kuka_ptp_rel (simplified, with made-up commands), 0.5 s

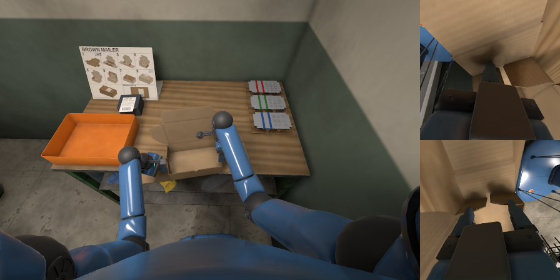R joints -18 19 93 0 -111 102, 518 -71 903, 1 0 -100, -99 -10 -1, 79. L joints 10 1 101 25 -97 62, 467 193 842, 15 -40 -91, 91 -31 29, 0. Torso joints 712. Base. Head -3 56. Camera 98 -3 1626, 56 -3 -83, -5 -100 0

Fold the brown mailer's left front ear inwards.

R: GRIP(79.5)
L: PTP_REL {A1 -5.85, A2 -0.36, A3 -1.60, A4 6.17, A5 0.18, A6 5.20}
L: GRIP(0.1)
